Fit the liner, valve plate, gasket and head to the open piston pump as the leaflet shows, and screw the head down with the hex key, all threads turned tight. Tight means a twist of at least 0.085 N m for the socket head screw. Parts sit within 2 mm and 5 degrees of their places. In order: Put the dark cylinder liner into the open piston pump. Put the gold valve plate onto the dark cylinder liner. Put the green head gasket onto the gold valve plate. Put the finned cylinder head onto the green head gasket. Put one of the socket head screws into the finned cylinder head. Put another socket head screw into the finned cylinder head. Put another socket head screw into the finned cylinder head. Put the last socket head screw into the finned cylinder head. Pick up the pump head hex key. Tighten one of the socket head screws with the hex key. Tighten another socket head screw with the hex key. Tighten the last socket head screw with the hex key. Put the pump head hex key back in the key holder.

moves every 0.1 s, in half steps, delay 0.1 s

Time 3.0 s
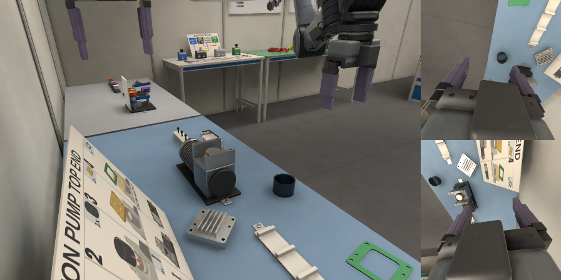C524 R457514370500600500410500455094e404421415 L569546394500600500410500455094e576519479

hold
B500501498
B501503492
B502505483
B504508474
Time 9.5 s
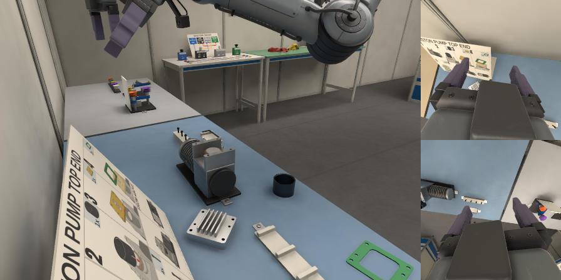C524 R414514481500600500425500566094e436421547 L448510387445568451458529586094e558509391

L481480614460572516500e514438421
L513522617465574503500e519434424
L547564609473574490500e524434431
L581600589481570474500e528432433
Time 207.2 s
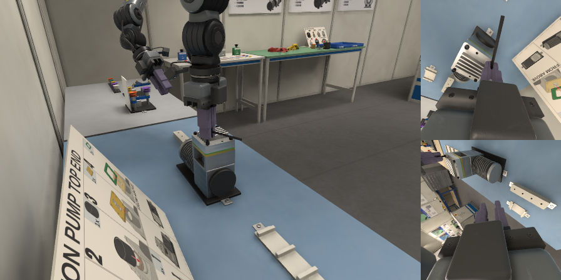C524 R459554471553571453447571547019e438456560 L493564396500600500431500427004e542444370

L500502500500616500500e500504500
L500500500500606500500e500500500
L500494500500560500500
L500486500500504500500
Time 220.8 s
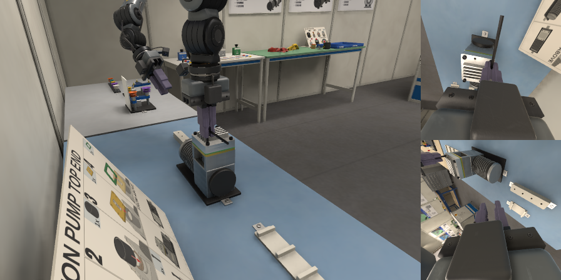C524 R459554471553571453447571547019e438456560 L493563396500600500412500453004e544446369

L500476503500448500500
L500492507500410500500
L504500512500394500500
L505500514500390500500
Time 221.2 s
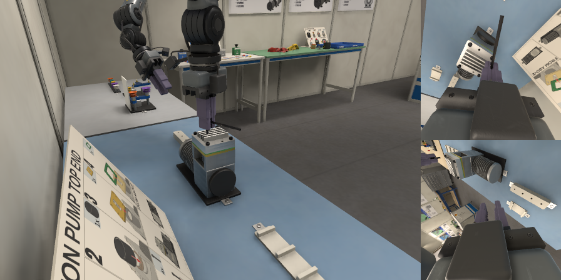C524 R459554471553571453447571547019e438456560 L493558396500600500436500423004e546446367

L505502521500390500500e506534495
L506502525500390500500e508530497
L508500529500388500500e504530499
L508500529500388500500
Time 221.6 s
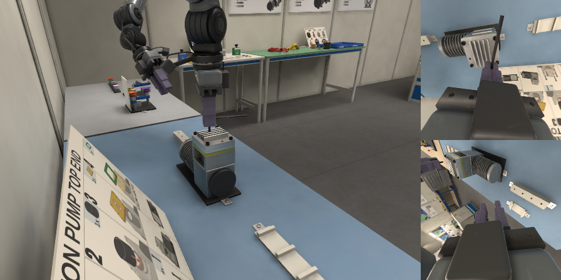C524 R459554471553571453447571547019e438456560 L495558402500600500525500403004e548454365

L509502533500390500500
L509500533500390500500
L509500533500392500500
L509500530500394500500e491508509
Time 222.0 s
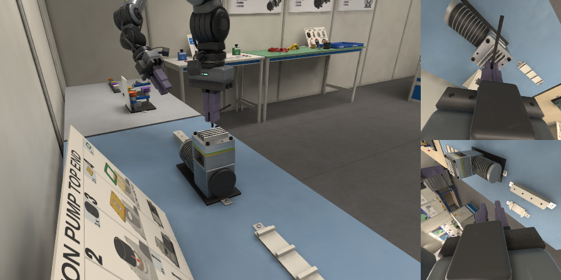C524 R459554471553571453447571547019e438456560 L497559409499600500589500454004e549461366

L508500531502392499500e484484509
L505498528502390499500e482490513
L507500527502388499500e487494509
L508500524500390500500e485490511
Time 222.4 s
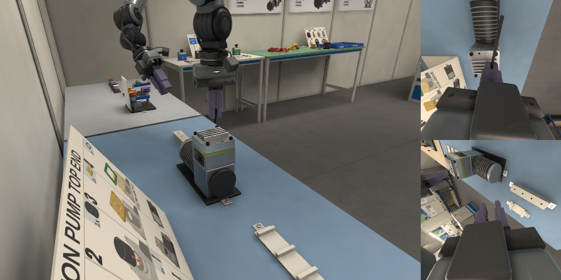C524 R459554471553571453447571547019e438456560 L498558415500600500594500534004e547462368

L506500518500390500500e490494507
L502500513500388500500e492492506
L503500508502388499500e498500501
L502500503500390500500e498500501
